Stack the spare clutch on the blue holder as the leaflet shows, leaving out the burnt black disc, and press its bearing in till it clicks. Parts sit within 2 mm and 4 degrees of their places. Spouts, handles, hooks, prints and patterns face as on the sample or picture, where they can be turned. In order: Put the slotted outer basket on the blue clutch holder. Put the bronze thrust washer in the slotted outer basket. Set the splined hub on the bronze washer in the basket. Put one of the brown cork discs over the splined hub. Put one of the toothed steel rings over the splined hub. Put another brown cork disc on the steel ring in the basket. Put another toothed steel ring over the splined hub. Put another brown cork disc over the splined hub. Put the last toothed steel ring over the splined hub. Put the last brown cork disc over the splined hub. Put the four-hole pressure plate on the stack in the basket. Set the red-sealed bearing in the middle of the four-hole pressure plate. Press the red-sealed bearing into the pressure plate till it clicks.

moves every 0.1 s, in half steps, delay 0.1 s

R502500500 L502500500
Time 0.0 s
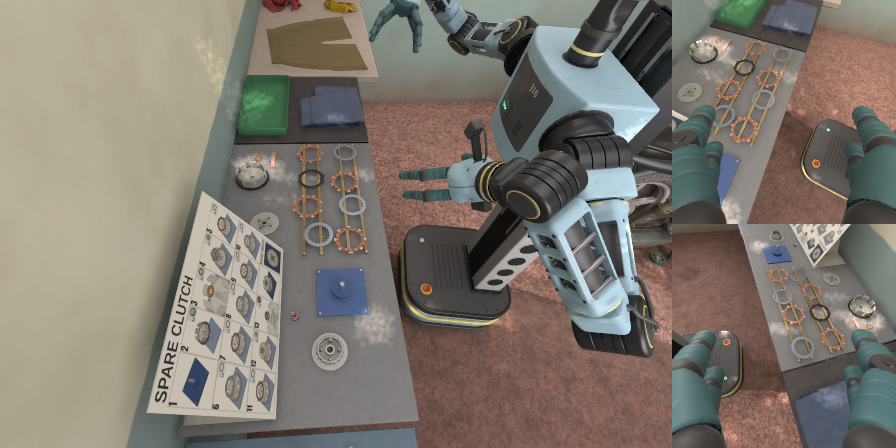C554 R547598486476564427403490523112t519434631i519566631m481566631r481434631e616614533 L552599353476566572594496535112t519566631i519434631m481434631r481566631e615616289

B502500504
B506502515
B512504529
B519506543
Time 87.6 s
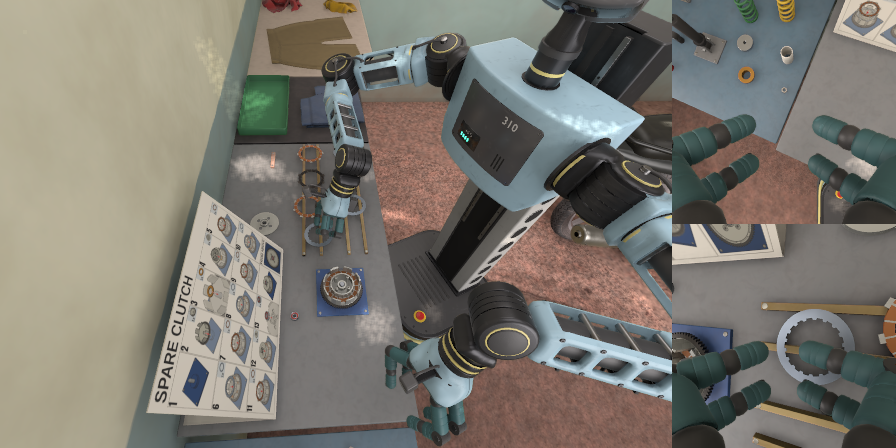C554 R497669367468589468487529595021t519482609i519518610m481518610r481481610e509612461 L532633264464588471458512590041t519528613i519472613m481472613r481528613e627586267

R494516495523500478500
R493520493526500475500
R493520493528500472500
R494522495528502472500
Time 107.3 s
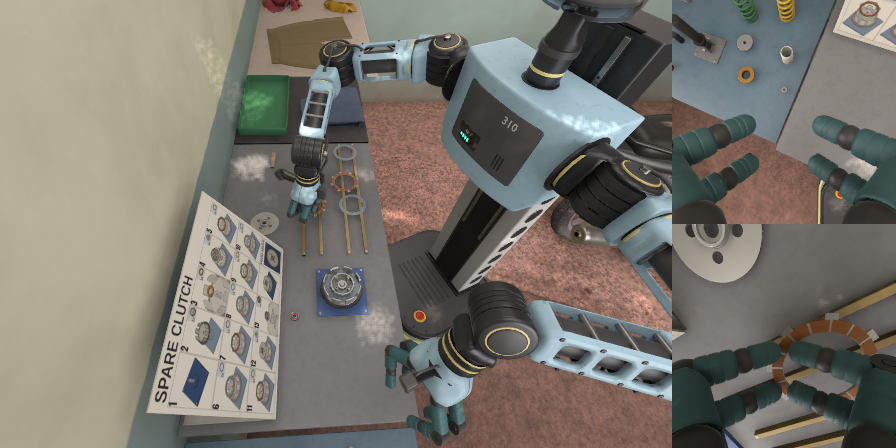C554 R486670383491599493543510590004t519490609i519511609m481510608r481490609e507603460 L532633264464588471458512590041t519528613i519472613m481472613r481528613e627586267

R534470409467512524500
R536472401470514516500
R539472392473514505500
R540474388485514492500
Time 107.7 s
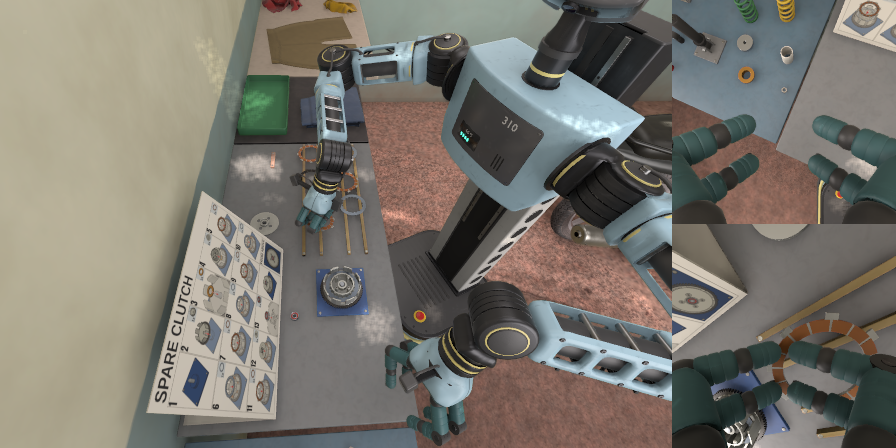C554 R491664366476594476546533582004t519490609i519511609m481510608r481490609e506605455 L532633264464588471458512590041t519528613i519472613m481472613r481528613e627586267

R539476386496514483500
R537482385510514477500
R536488389520514475500
R533500398524512476500
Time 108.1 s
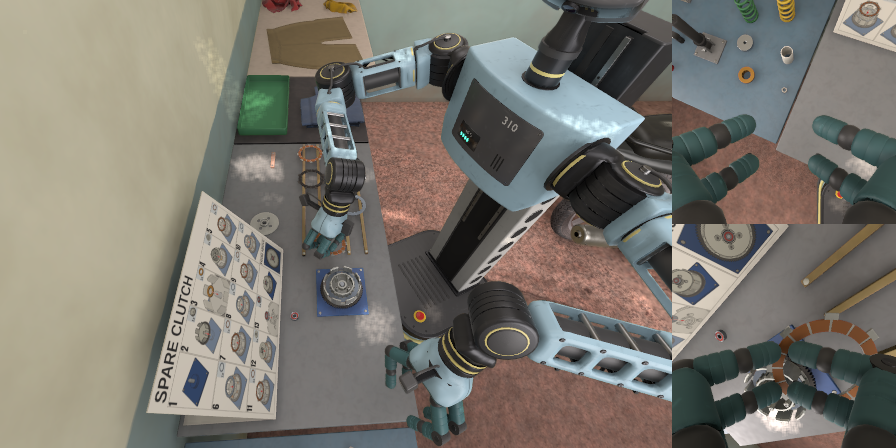C554 R498660345481595475557531576004t519490609i519511609m481510608r481490609e505606435 L532633264464588471458512590041t519528613i519472613m481472613r481528613e627586267

R531512412523512481500
R527520432516510488500
R519522452508508494500
R510516477
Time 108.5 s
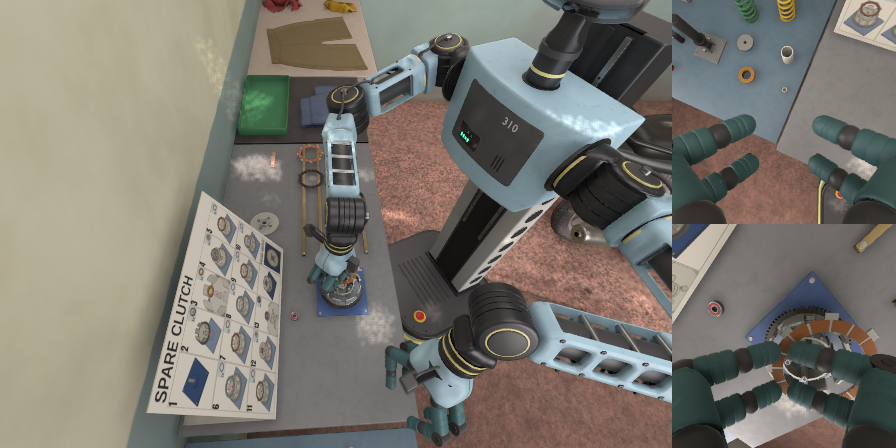C554 R504662328493599490565512575004t519490609i519511609m481510608r481490609e513605409 L532633264464588471458512590041t519528613i519472613m481472613r481528613e627586267

R504508493t500503498i500495497m500497499
hold
R500500503
hold
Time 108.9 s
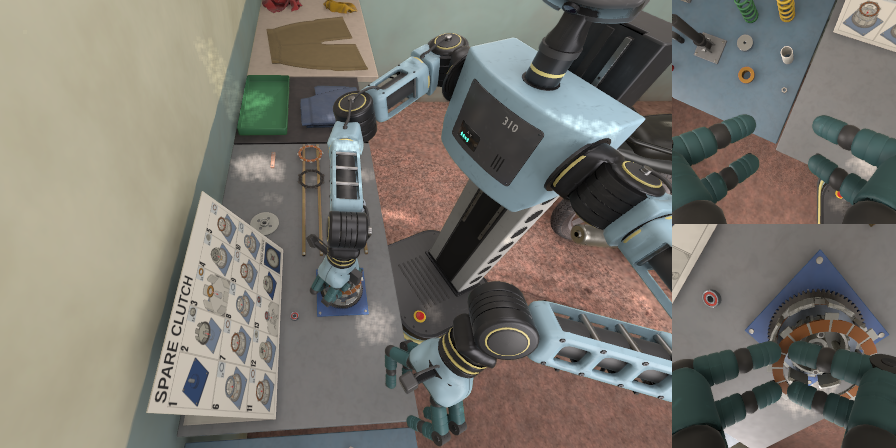C554 R505664324493599492567511574004t519490609i519511609m481510609r481490609e516605405 L532633264464588471458512590041t519528613i519472613m481472613r481528613e627586267

hold
hold
hold
R499498504
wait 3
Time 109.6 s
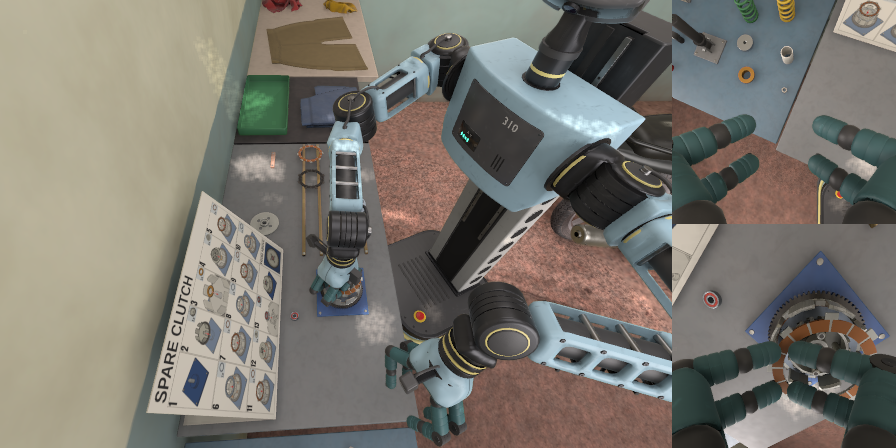C554 R505664324493599492567511574004t519490609i519511609m481510609r481490609e516605405 L532633264464588471458512590041t519528613i519472613m481472613r481528613e627586267

R500506503500496503500
R499514501499494504500
R500520500
R500520500
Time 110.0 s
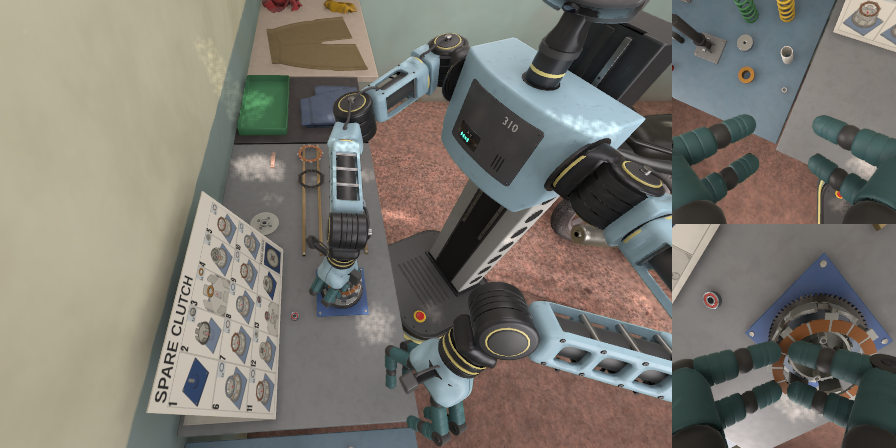C554 R504666324492599491565512575004t519490609i519511609m481510609r481490609e516606405 L532633264464588471458512590041t519528613i519472613m481472613r481528613e627586267

R501516501
R500512503
R500508503
hold
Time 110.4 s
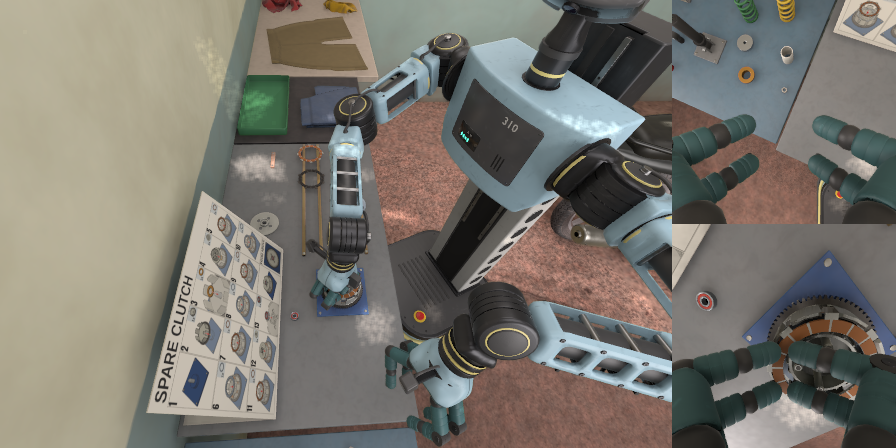C554 R504669324492599491565512575004t519490609i519511609m481510609r481490609e517607405 L532633264464588471458512590041t519528613i519472613m481472613r481528613e627586267

hold
R503498503
hold
Rt500502498i500496497m500498499r500502498
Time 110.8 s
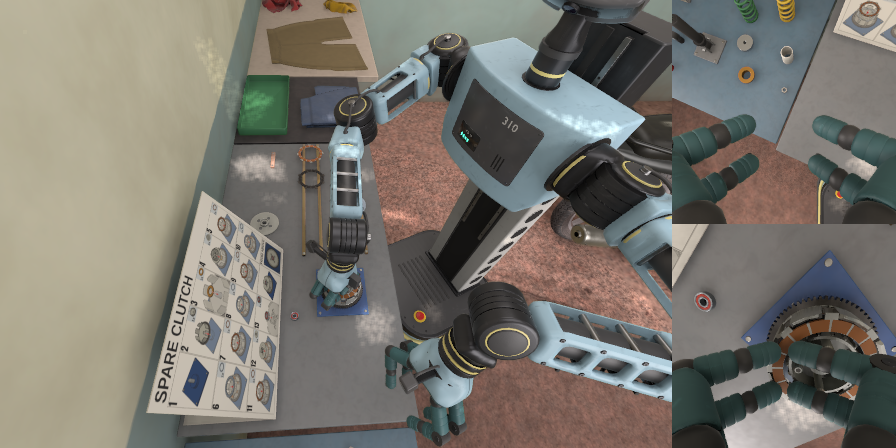C554 R504669324492599491565512575004t519490609i519511609m481510609r481490609e517608405 L532633264464588471458512590041t519528613i519472613m481472613r481528613e627586267

Rt500501500i500499499m500499500r500501500
Rt500499500i500501500m500501500r500499500
Rt500497500i500504500m500503500r500497500
Rt500496500m500504500r500496500
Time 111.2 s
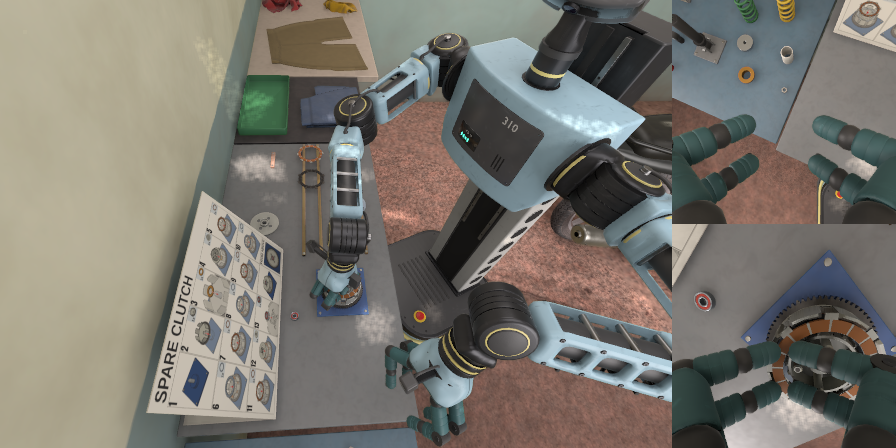C554 R504669324492599491565512575006t519490609i519512609m481511609r481490609e517607405 L532633264464588471458512590041t519528613i519472613m481472613r481528613e627586267

R500498503r500497500
Ri500501500m500501500
R500490503
R500478503i500499500
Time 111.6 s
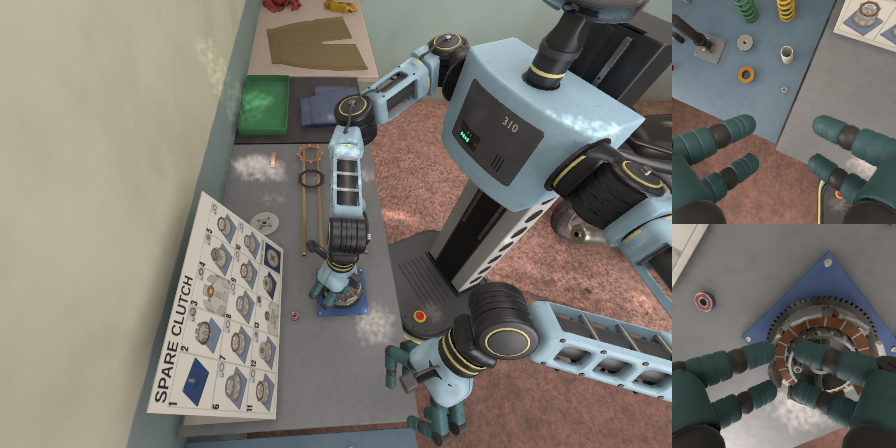C554 R504669324492599491565512575012t519486609i519515609m481514609r481487609e517607405 L532633264464588471458512590041t519528613i519472613m481472613r481528613e627586267

R500466503
R501458501
R503456503
R503462503
